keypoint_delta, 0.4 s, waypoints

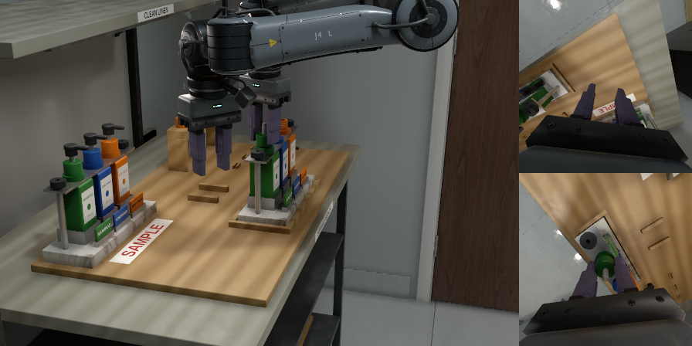R 9 392 1305, 0 100 0, -78 0 63, 33. L -83 379 1090, 0 100 0, -82 0 -57, 37. Base. Camera 580, 0 34 94, 100 0 0

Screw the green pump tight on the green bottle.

R500500500476500492524500509 L500500500 B500500500
